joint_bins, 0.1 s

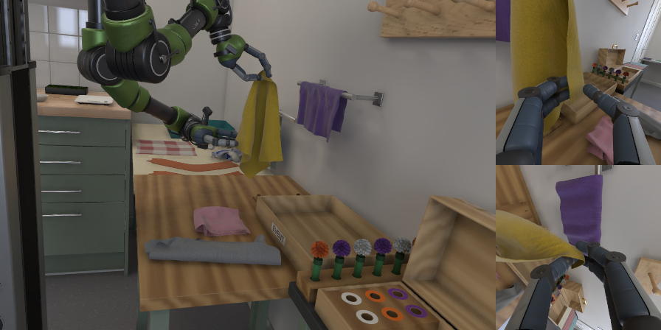R joints -56 22 99 -21 -111 52, 513 165 395, 87 -10 -48, 48 0 87, 0, tips 0 -4 146, 12 5 148, -12 4 147. L joints 29 -7 71 80 -110 -27, 448 156 199, 73 -68 0, -68 -73 0, 14, tips 0 15 144, 12 -16 146, -12 -16 146. Torso joints 794. Camera 199 -919 455, 25 93 -28, 97 -23 10

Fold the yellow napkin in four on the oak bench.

128 128 128 128 128 128 0 128 128 128 128 128 128 128 128 128 128 128 128 128 128 128 18 128 128 128 128 128 128 128 128 128 128
